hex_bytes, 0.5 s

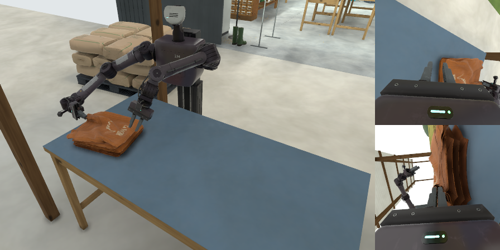R -647 877 1368, 77 10 -63, -7 100 6, 3. L -271 732 1047, -44 88 -16, -87 -37 33, 25. Base. Camera 962, -1 57 82, 100 1 0

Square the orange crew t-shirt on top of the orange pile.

7B88528077E78017F6FF2800800800800800800C4A800800800
